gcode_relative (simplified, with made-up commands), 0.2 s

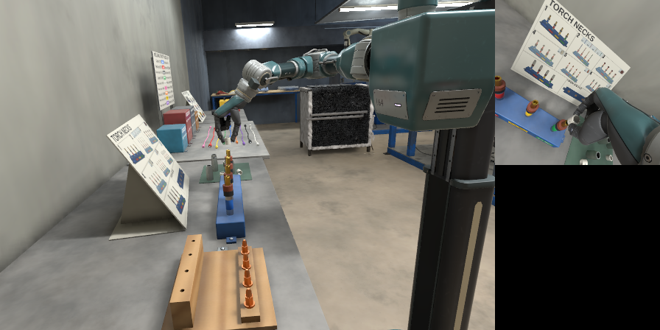R 468 -300 985, 1 1 -100, 100 -2 1, 6, tips 16 32 124, 16 62 126, 7 44 68, -10 42 60, -22 40 54. Base. Camera 471 667 1180, -6 -96 -29, -100 8 -5

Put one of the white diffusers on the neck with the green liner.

G91 G1 X0.0 Y0.0 Z0.0 A0.0 B0.0 C0.0 S0.0
